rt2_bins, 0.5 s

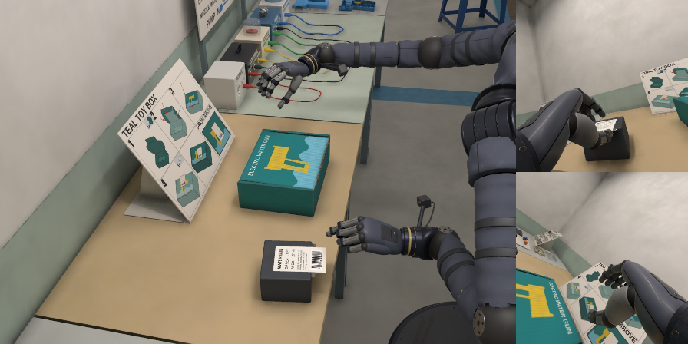R 679 -51 201, 25 70 -67, 22 63 75, 56, tips 15 11 124, 21 82 125, 4 82 125, -13 83 121, -28 85 109. L 339 300 110, 85 14 -51, -40 -48 -78, 14, tips 15 -26 125, 16 -67 126, 6 -43 74, -10 -41 66, -21 -40 59. Base. Camera 0 1152 966, 43 -68 -59, -87 -49 -6

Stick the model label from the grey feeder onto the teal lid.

0 128 128 128 128 128 128 107 128 128 128 128 128 128 128 128 128 128 128 128 128 128 128 100 141 122 190 127 137 218 128 128 128 128 128 128 128 128 128 128 128 128 128 128 128 128 128 128
